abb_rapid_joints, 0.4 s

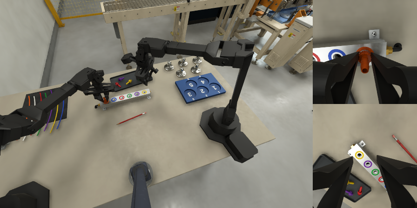R joints 42 15 84 0 82 -6, 377 -181 154, 0 0 -100, -74 67 0, 38. L joints 47 47 50 0 83 33, 437 59 45, 0 0 -100, 24 97 0, 19. Camera -94 -29 657, 52 -23 -82, -40 -92 0
T_ROB_R: MoveAbsJ [42.3,14.7,84.0,0.0,81.7,-5.6], vmax, fine, tool0;
T_ROB_R: g_MoveTo 37.7;
T_ROB_L: MoveAbsJ [47.4,47.2,50.2,0.2,82.5,33.3], vmax, fine, tool0;
T_ROB_L: g_MoveTo 18.7;

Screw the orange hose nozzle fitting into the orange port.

T_ROB_L: MoveAbsJ [47.4,47.3,50.1,0.2,82.6,-14.6], vmax, fine, tool0;
T_ROB_L: g_MoveTo 14.3;
